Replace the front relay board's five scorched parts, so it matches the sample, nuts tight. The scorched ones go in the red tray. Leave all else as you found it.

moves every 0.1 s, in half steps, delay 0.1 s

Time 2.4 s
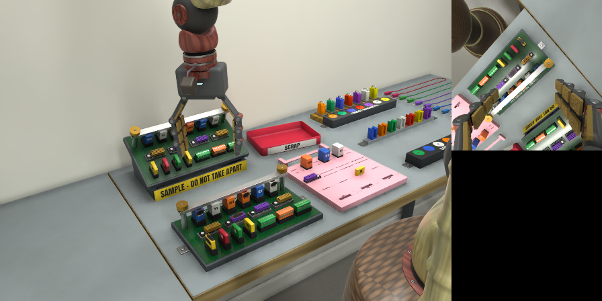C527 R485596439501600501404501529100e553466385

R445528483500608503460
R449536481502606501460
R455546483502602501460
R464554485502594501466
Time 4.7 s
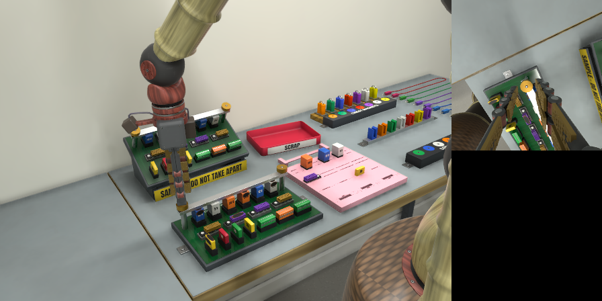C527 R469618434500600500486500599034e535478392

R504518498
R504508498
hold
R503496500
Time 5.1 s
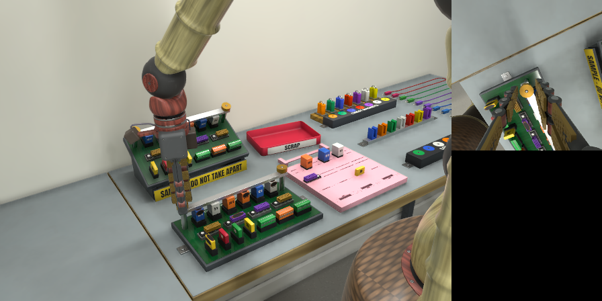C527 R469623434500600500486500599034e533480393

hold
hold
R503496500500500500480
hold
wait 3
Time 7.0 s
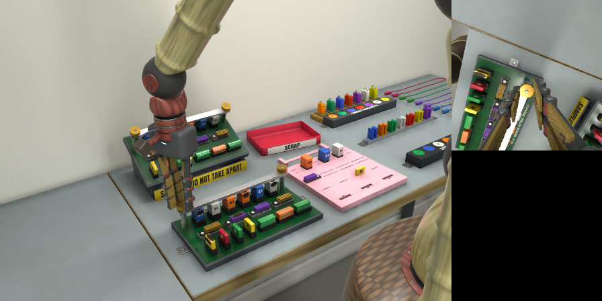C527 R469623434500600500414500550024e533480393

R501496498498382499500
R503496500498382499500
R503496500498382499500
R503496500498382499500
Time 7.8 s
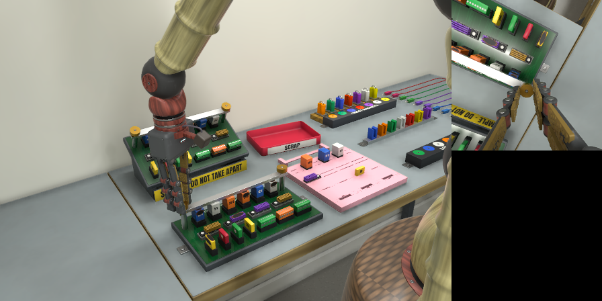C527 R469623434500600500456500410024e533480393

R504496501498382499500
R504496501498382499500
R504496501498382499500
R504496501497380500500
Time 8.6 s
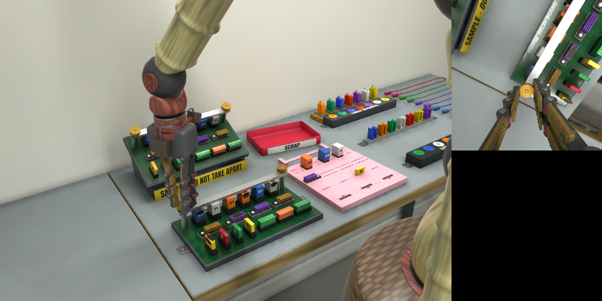C527 R469623434500600500593500463024e533480393

R503496502500382500500
R503496502500382500500
R502496501500380500500
R502496501500406500500
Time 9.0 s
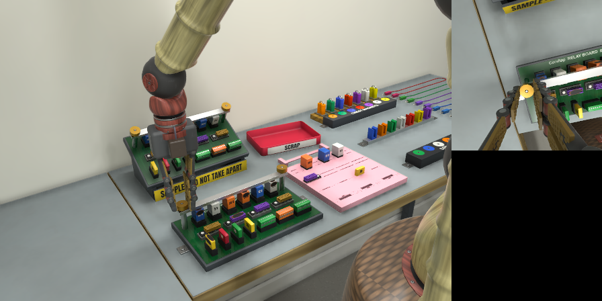C527 R469623434500600500591500542024e533480393

R502496501500450500500
hold
R502496501500498500500
hold
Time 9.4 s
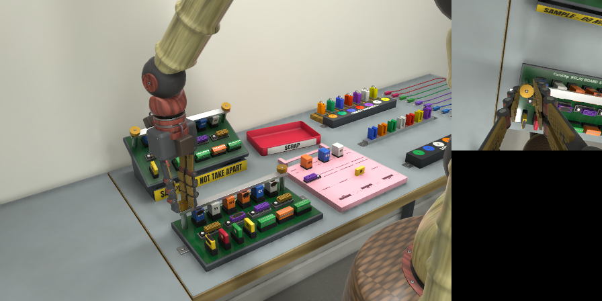C527 R469623434500600500572500569024e533480393

hold
R502496501500502500514
hold
hold
hold
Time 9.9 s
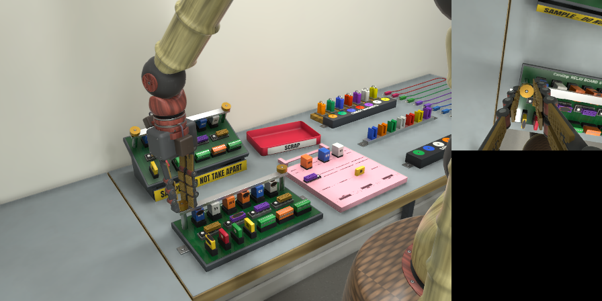C527 R469623434500600500572500569026e533480393

hold
hold
R503496500500508500500
R503496500502546501500
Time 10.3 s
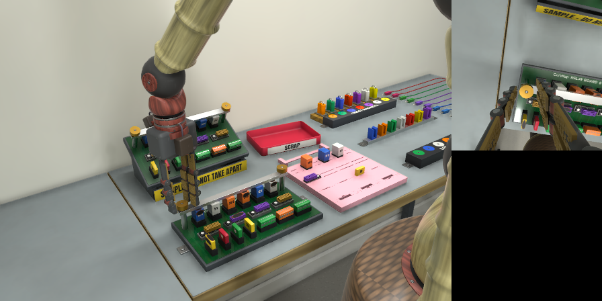C527 R469623434500600500573500569038e533480393

R503496500502588501500
R504496498502614501500
R503496500500620500500
R503496500500620500500
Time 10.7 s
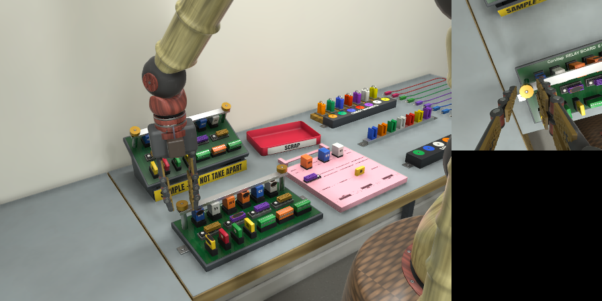C527 R469623434500600500599500516038e533480393

R503498500500620500500
R503498500502620501500
R503496500502620501500
R501494498500620500500
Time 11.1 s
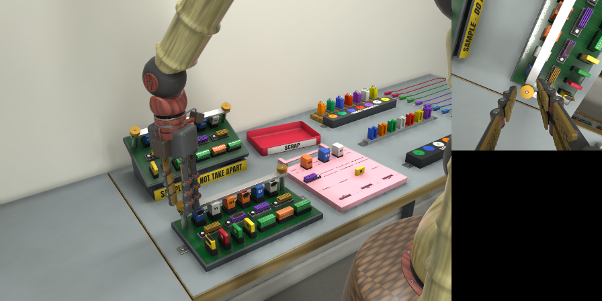C527 R469623434500600500578500438038e533480393

R503496500500620500500
R503498500501620498500
R503498500501620498500
R501496498500620500500
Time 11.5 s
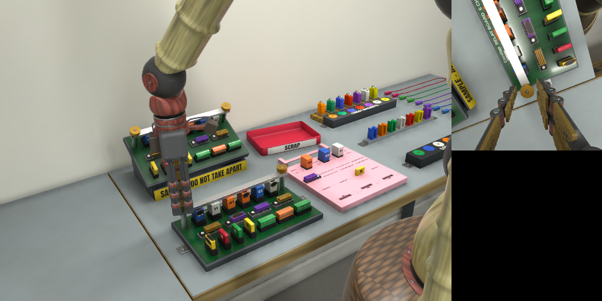C527 R469623434500600500507500400038e533480393

R503496500502620501500
R504496498502620501500
R504496498500620500500
R503496500500620500500
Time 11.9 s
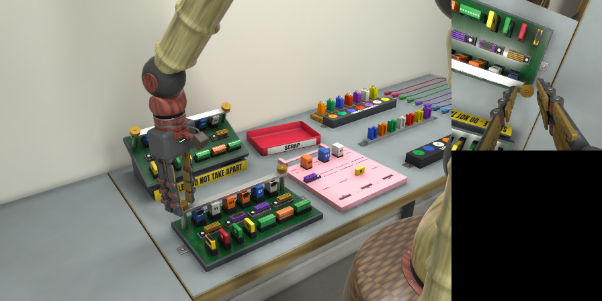C527 R469623434500600500431500428038e533480393

R503496500500620500500
R503496500502620501500
R503496500502620501500
R503496500500620500500
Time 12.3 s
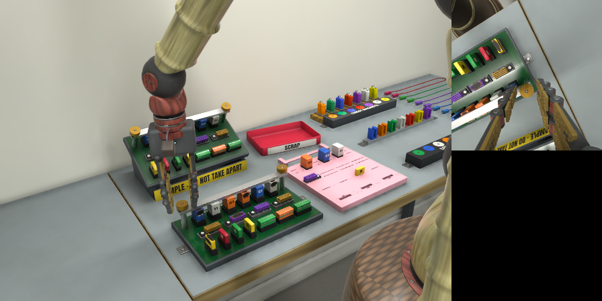C527 R469623434500600500400500503038e533480393

R503498500500620500500
R503498500500620500500
R504496498501620498500
R504496498501620498500
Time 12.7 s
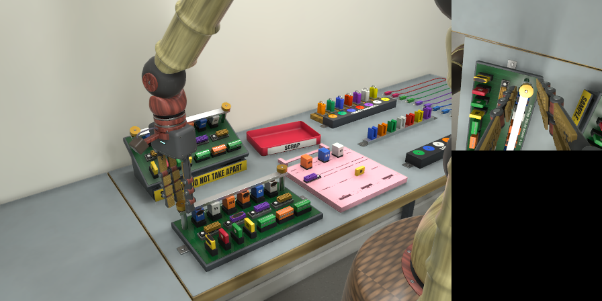C527 R469623434500600500435500576038e533480393

R501496498502620501500
R501498498502620501500
R503496500502614501500
R503496500500574500500
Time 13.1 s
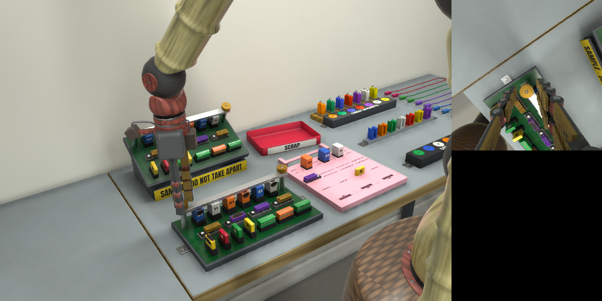C527 R469623434500600500501500600038e533480393

R503496500500532500500
hold
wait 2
R503496500500498500476
hold
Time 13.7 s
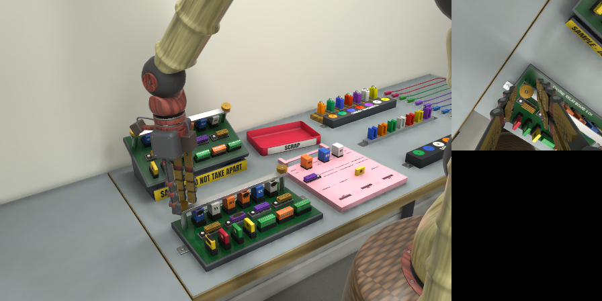C527 R469623434500600500534500594038e533480393

hold
hold
hold
hold
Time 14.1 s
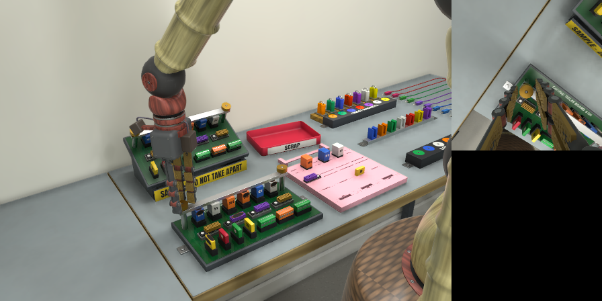C527 R469623434500600500534500594031e533480393

hold
R504496501
hold
hold
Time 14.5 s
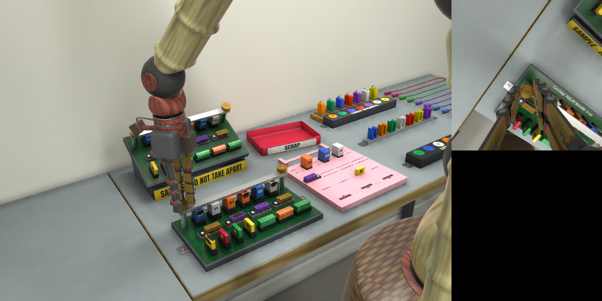C527 R469623434500600499534500594025e533480393

R504496501502476501500
R504496501500432500500
R504496501500396500500
R504496501500380500500
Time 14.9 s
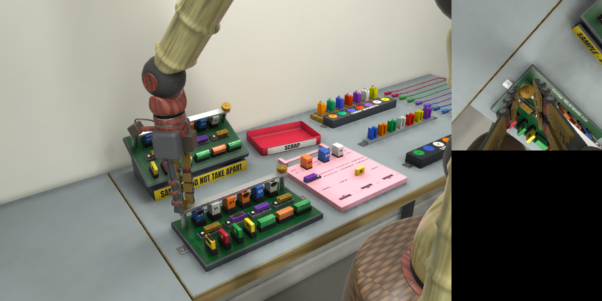C527 R469623434500600500515500599024e533480393

R504496501499378502500
R504496501499378502500
R503496502500378500500
R502496501500378500500
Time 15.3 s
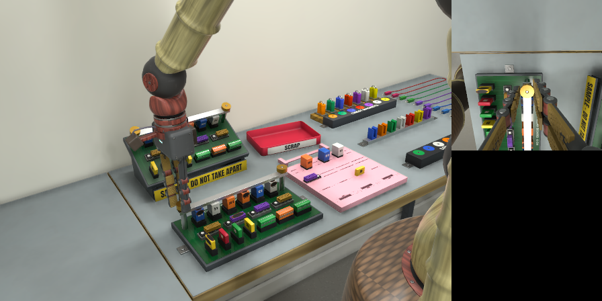C527 R469623434500600500438500579024e533480393

R502496501500378500500
R502496501500378500500
R502496501500378500500
R502496501498378499500
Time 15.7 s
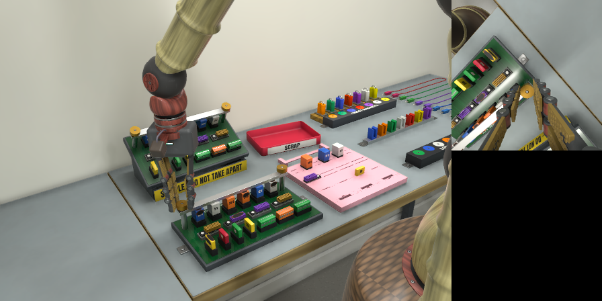C527 R469623434500600500402500517024e533480393

R502496501498380499500
R503496500499380502500
R503496500499380502500
R501496498499378502500
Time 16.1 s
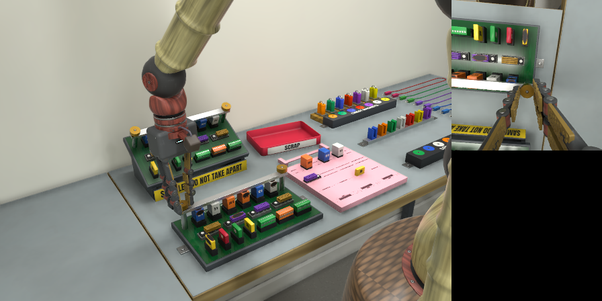C527 R469623434500600500428500431024e533480393

R501496498499380502500
R501496498499380502500
R501496498499380502500
R503496500497380500500
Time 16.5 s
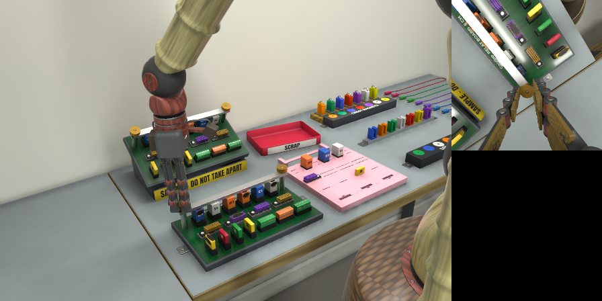C527 R469623434500600500502500400024e533480393

R504496498497380500500
R504496498498380499500
R504494498500380500500
R504494498498380499500
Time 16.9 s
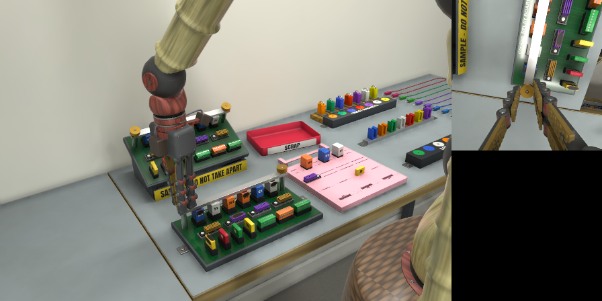C527 R469622434500600500576500435024e533480393

R504494498498380499500
R504494498497380500500
R504494498498378499500
R506494499498378499500
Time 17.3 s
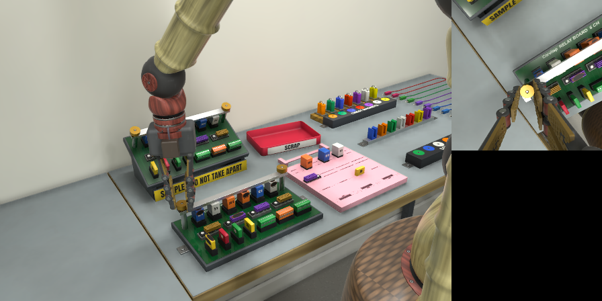C527 R469622434500600500599500511024e533480393

R506494499500404500500
R504494501500450500500
hold
R504494501500498500500
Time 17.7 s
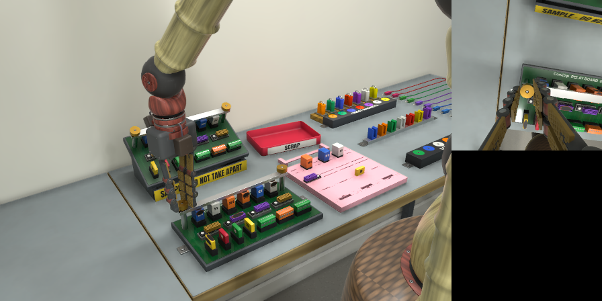C527 R469622434500600500573500568024e533480393

hold
hold
R503496500500500500500
hold
hold
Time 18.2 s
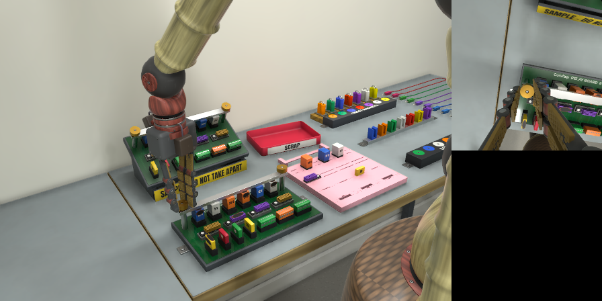C527 R469622434500600500572500570024e533480393

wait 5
R503496500500500500514
hold
hold
hold
hold
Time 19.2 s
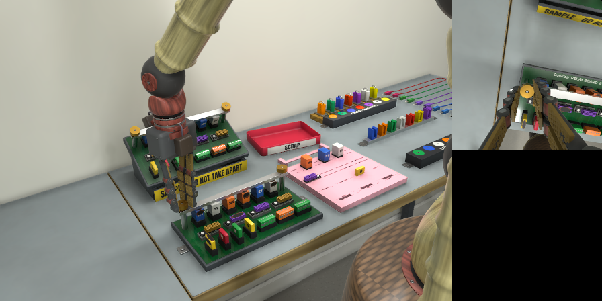C527 R469622434500600500572500570024e533480393

hold
hold
R503496500500530500500
R503496500500576500500
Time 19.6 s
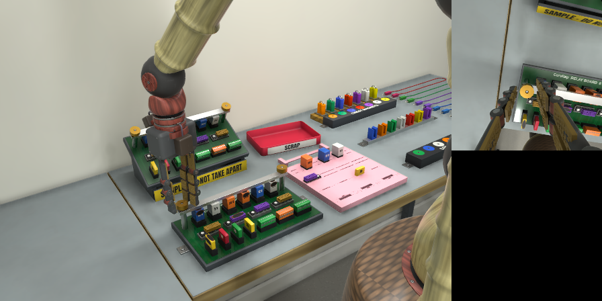C527 R469622434500600500572500570038e533480393

R504496501500608500500
R506496499500618500500
R504496498502620501500
R503496500503620500500
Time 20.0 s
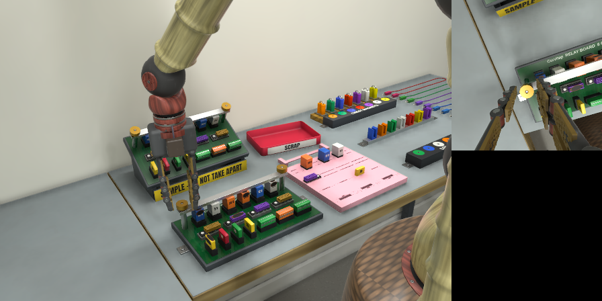C527 R469622434500600500599500514038e533480393

R503496500501620498500
R503496500500620500500
R503498500500620500500
R503496500502620501500
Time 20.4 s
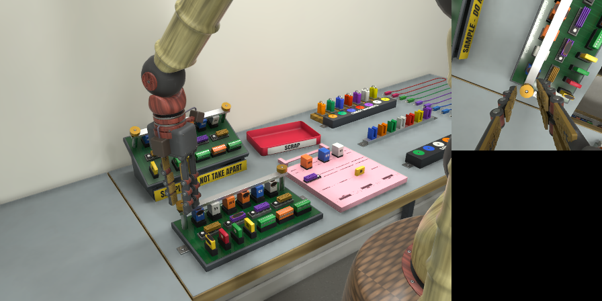C527 R469622434500600500577500436038e533480393

R503496500501620498500
R503496500500620500500
R503498500500620500500
R503496500502620501500
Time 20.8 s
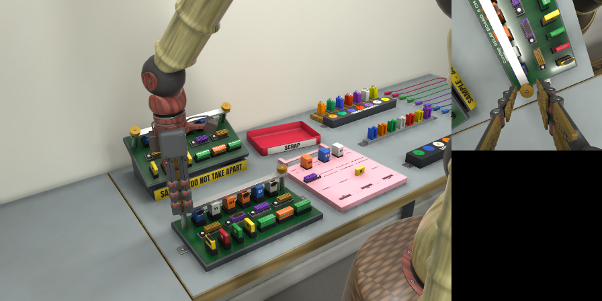C527 R469622434500600500505500400038e533480393

R504496498501620498500
R504496498501620498500
R501498498500620500500
R500496500502620501500
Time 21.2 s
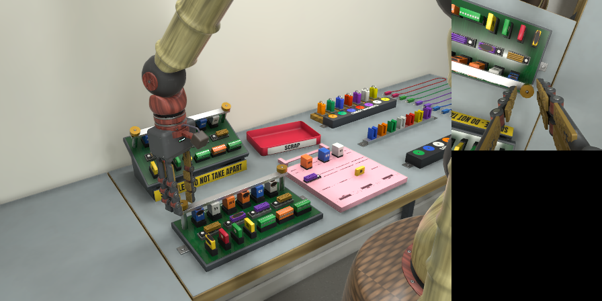C527 R470622434500600500429500429038e533480393

R503496500502620501500
R504496498500620500500
R504496498500620500500
R503496500500620500500
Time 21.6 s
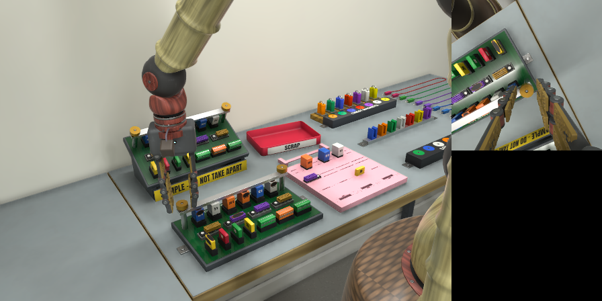C527 R469622434500600500400500505038e533480393

R503496500503620500500
R503496500503620500500
R503496500500620500500
R503496500500620500500
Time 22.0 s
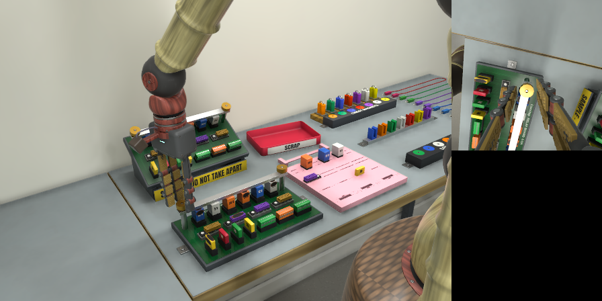C527 R469622434500600500436500577038e533480393

R503498500500620500500
R501498498503618500500
R503496500502590501500
R504496498502546501500
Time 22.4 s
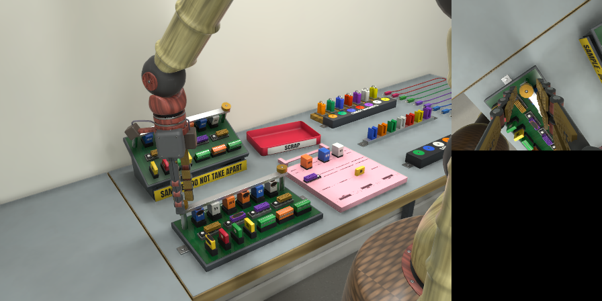C527 R469622434500600500514500599038e533480393

R504496498500514500500
hold
hold
R503496500500498500476
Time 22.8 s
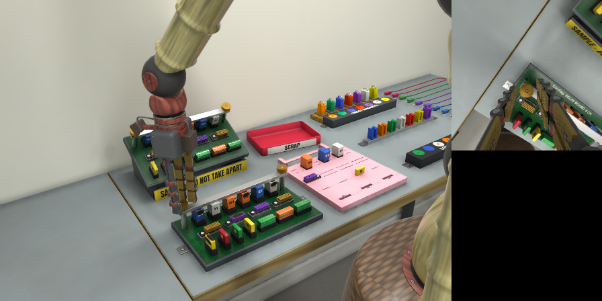C527 R469622434500600500534500594038e533480393

R503496500
hold
hold
hold
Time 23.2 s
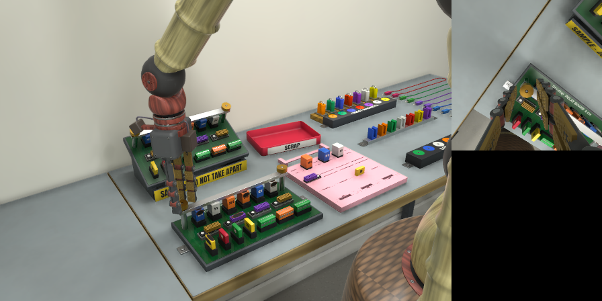C527 R469622434500600500533500594038e533480393

hold
hold
hold
hold
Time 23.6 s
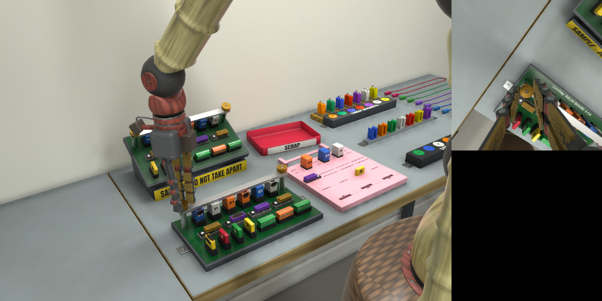C527 R469622434500600500533500594025e533480393

hold
R504496501500490500500
R504496501500450500500
R504496501499408502500
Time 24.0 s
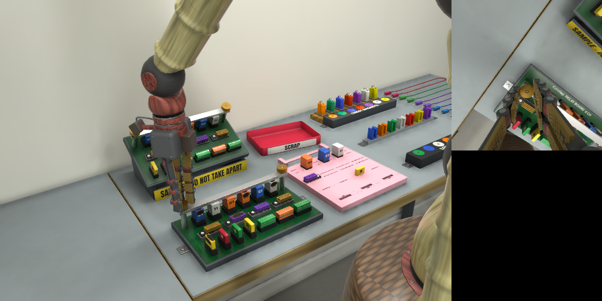C527 R469622434500600500531500595024e533480393

R504496501499384502500
R504496501499380502500
R504496501500378500500
R503496502500378500500
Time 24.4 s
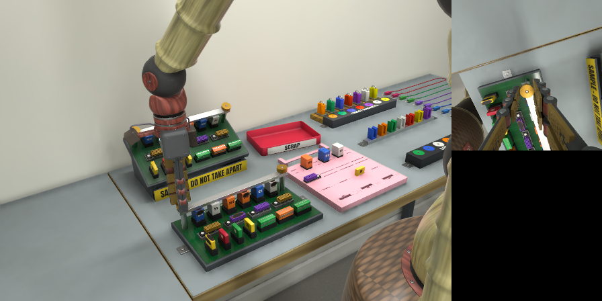C527 R469622434500600500473500596024e533480393

R503496502498378499500
R502496501498378499500
R502496501500378500500
R502496501500378500500
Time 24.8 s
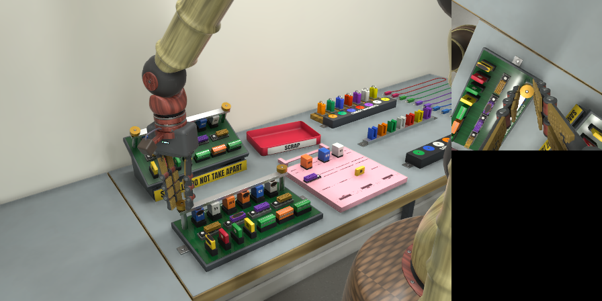C527 R469622434500600500406500535024e533480393

R502496501500378500500
R502496501500378500500
R502496501500380500500
R502496501500380500500
